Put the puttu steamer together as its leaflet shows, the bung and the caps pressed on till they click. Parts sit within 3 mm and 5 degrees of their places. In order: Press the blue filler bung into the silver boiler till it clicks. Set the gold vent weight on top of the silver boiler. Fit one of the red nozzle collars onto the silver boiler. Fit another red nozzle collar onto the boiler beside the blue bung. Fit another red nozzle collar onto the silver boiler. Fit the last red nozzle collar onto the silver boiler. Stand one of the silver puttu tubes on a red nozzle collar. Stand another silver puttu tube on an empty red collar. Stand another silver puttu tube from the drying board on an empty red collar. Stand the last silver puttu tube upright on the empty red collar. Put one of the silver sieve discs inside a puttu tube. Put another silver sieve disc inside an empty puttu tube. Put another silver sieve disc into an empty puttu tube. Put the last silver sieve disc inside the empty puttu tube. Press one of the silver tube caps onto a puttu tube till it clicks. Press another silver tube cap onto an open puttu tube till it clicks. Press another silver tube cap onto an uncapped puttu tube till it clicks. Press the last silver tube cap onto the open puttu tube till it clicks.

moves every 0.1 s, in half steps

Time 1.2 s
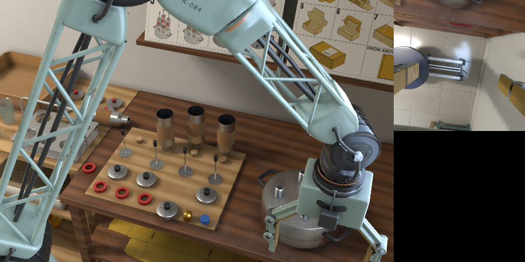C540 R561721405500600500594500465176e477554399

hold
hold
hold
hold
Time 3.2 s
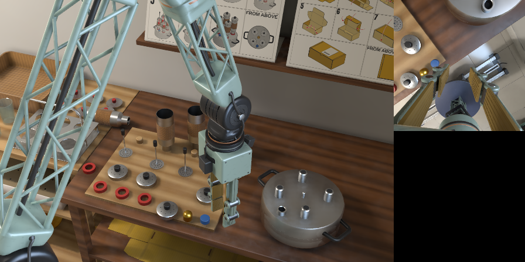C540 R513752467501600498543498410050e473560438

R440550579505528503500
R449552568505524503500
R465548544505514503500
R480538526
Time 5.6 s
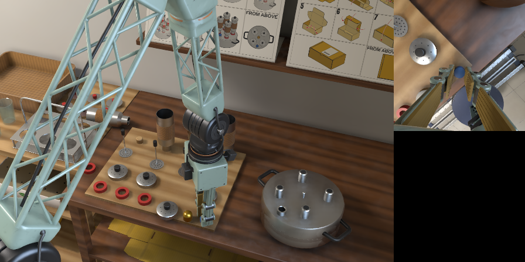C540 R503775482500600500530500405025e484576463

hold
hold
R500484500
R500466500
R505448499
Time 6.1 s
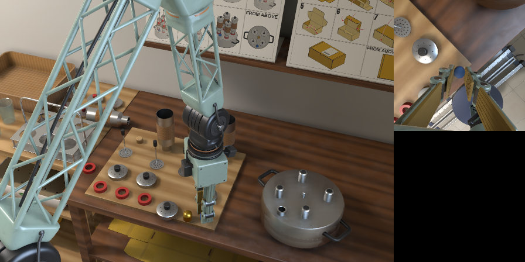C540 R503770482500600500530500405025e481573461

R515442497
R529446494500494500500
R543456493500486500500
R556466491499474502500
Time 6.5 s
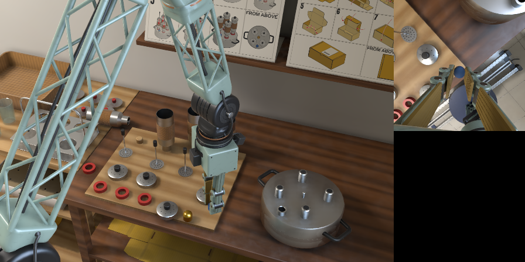C540 R510760480500600500537501407025e476566452

R560470489499466502500
R567472488498464499500
R574470488499462497500
R582470485499462497500
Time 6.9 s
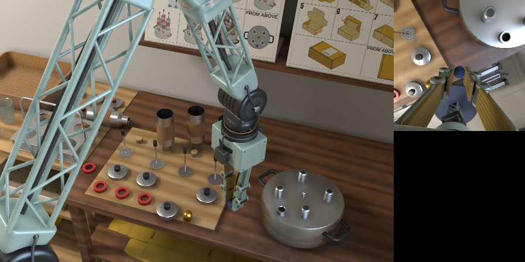C540 R525753478498600500561501421025e480565445

R583470484499462497500
R581472484499462497500
R578474485499462497500
R572480488500464496500
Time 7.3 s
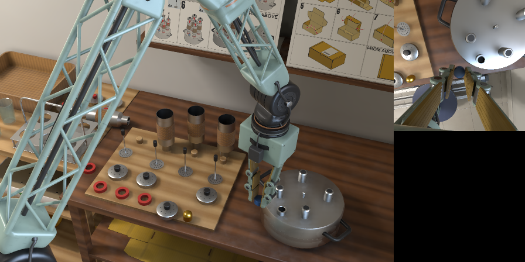C540 R540748475498600500578502438025e485566440

R563486491499464497500
R557492489498470496500
R552500491499478497500
R538510494
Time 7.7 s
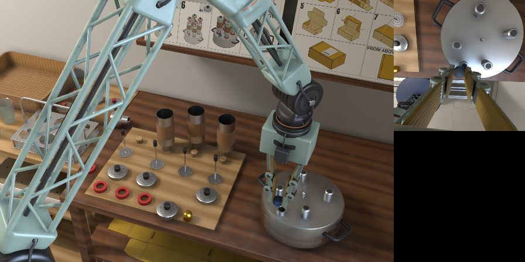C540 R553746473498600500590501457025e490568438

R524516495
R510514499499500497500
R503506499
hold
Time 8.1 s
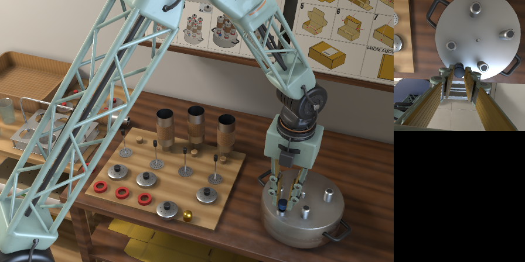C540 R555748473499600500591501458025e493570439

hold
hold
R502510501
R503520502
R503526502
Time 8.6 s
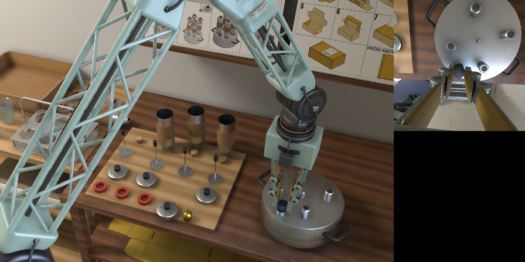C540 R556750473500600500591500458025e494571439

R502526501
R503532499
R503534499
R503536499
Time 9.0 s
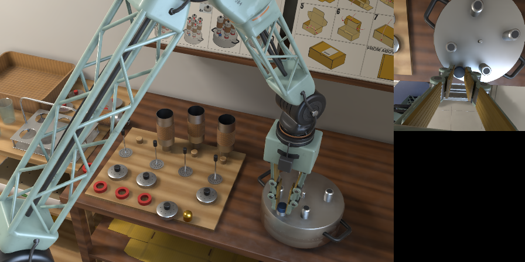C540 R555753473500600500591501458025e496573440

R503542499
R503544499
hold
hold
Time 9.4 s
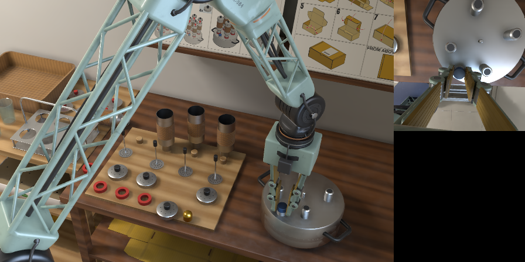C540 R556755473500600500590500457027e497574441

hold
R502516497
R502504497
R502494497
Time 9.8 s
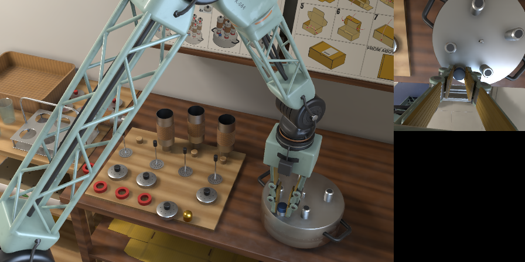C540 R556756473499600500590501457026e497574441

R501488498
R503486499
hold
hold
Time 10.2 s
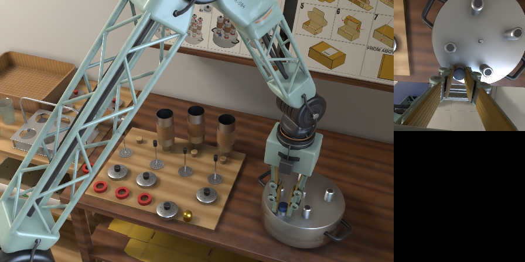C540 R556755473499600500591501458026e497574441

hold
R498492499500500500512
hold
hold
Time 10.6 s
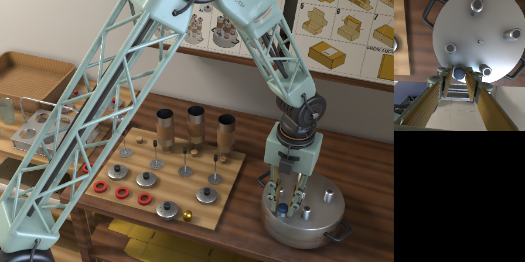C540 R556754473499600500591500458038e496573441

hold
R499502502
R499484502
R500466500
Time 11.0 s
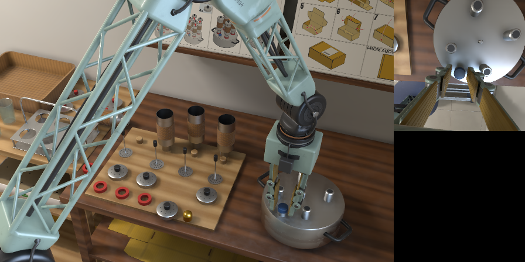C540 R556754473499600500591501458039e495573440

R496452500
R490452501
R474464506500494500500
R458482508500488500500
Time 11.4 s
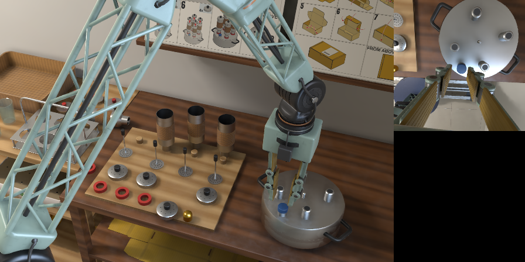C540 R553743473500600500591500459039e488567437

R447498511500476500500
R446506510500466500500
R440512511499462502500
R435516513499460502500
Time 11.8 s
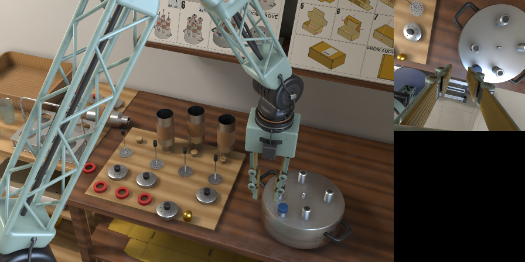C540 R542744476501600500598499479039e482564439

R426522515499460502500
R422522515501460503511
R419524516501460503500
R422522515501460503500
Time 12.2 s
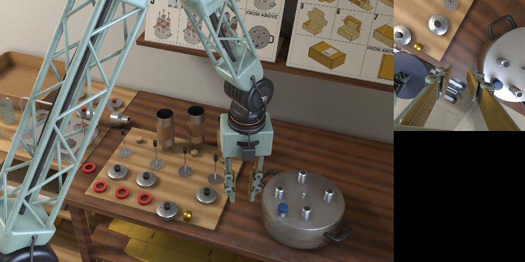C540 R528748478501600499600499505039e476563443

R421524517501462503500
R422522515501462503500
R422522515501462503500
R427522513501460503500
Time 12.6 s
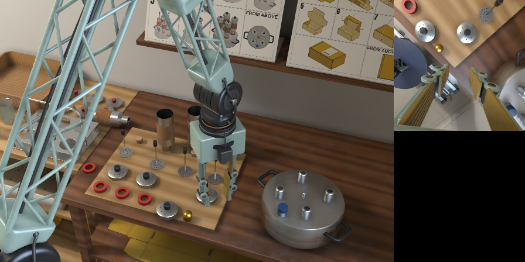C540 R509754482501600499593499537050e471562449

R436524511502460504500
R443524511502462504500
R447526511501470503500
R450530510501478503500
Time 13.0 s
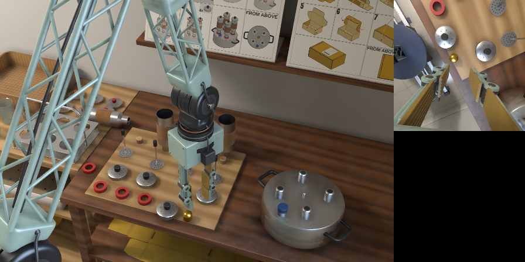C540 R497759484501600500580499560050e468564455

R464534507
R477534503
R489522503501500503500
hold
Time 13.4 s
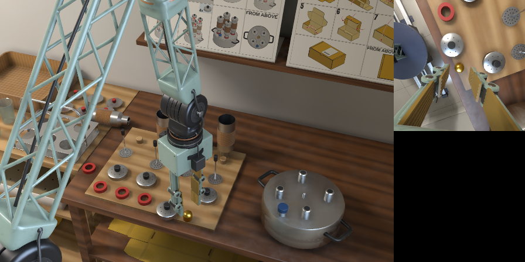C540 R491765485501600500577500564050e469567461

hold
hold
hold
R500514500
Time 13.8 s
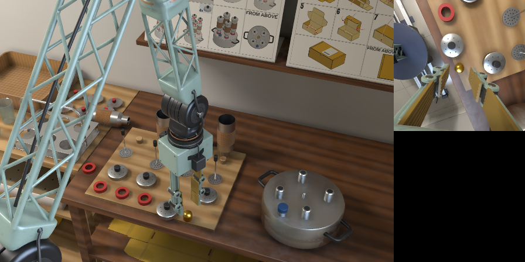C540 R491765485500600500577500564050e469567461

R500528500
R500542500
R500544500
R500538500
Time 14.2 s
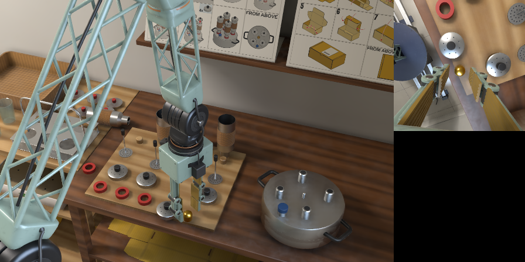C540 R491771485500600500577500564050e475573467

R498526499
R500512500
R500504500
hold
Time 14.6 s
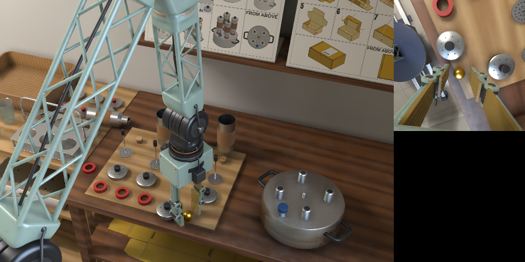C540 R491776485500600500577500564050e477576470

R500498500500500500464
R500500500
hold
hold
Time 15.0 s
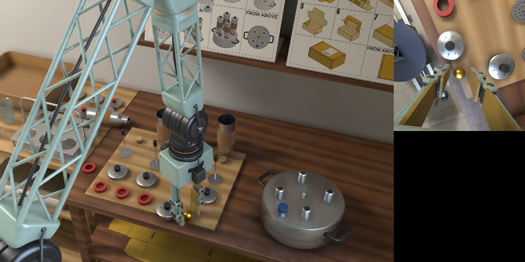C540 R491776485500600500577500564046e477575469

hold
hold
hold
hold
R500486500
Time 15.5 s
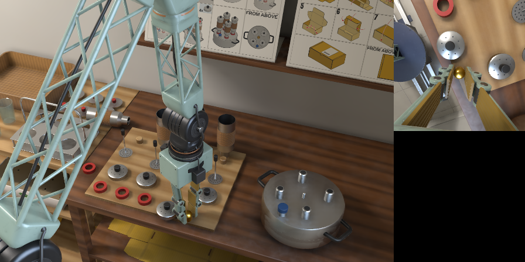C540 R491776485500600500577500564027e477575469

R502470501
R512450500
R528442500500502500500
R547444499499512502500
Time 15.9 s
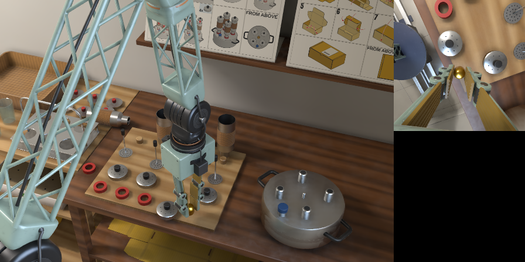C540 R492769485500600500577500564027e472569462

R562450501500524500500
R580456502500532500500
R590454501498534499500
R597454501499534497500
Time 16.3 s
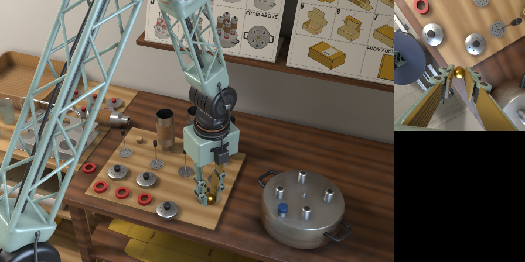C540 R506758485499600501587501550027e474565452

R598454502499534497500
R601456501500534496500
R601458501498534496500
R599460500498534496500
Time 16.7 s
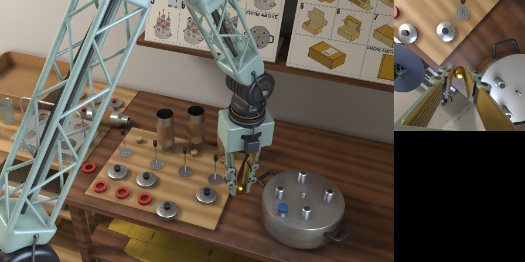C540 R527749486498600501596502527027e479565446

R601466501499536495500
R603474502500534496500
R603480502500532496500
R604492500499534497500
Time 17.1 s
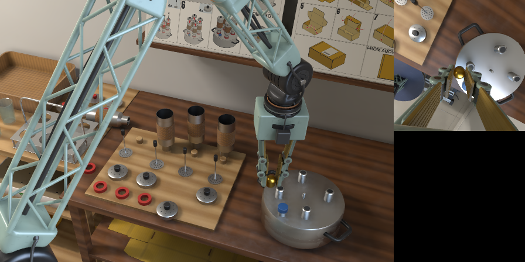C540 R551741486498600500600502499027e486568444

R601502501499534497500
R590516501500532496500
R572526503500526496500
R544532500500514496500
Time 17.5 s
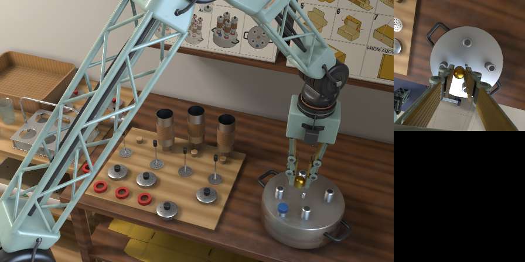C540 R570743486498600500597502476027e498576445

R522532501500504496500
R506518501
R500506500
hold
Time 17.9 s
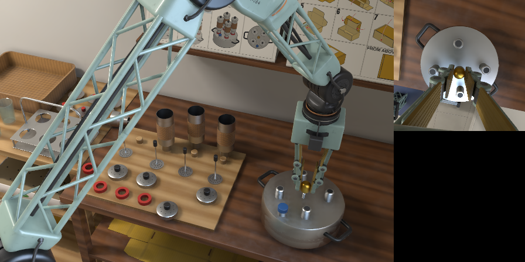C540 R573748487500600500597500474027e501579446

hold
hold
hold
R502510501
R502518501
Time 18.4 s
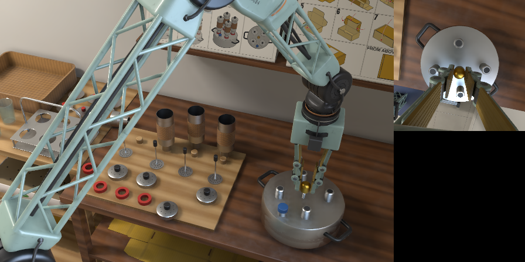C540 R573748486500600500597500474027e501579446

R502528501
R500528500
R500526500
R500520500
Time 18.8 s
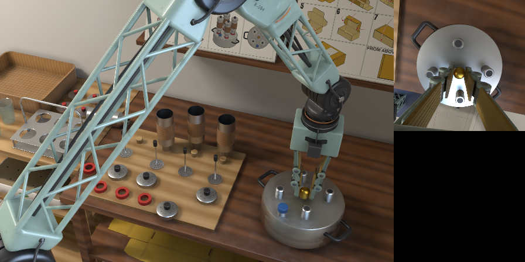C540 R573754487499600500597501474027e504582448

R500510500
hold
hold
R500500500500500500512
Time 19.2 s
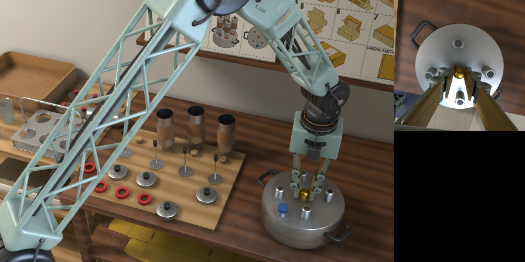C540 R573755487500600500597500474027e505583448

hold
hold
hold
hold
hold
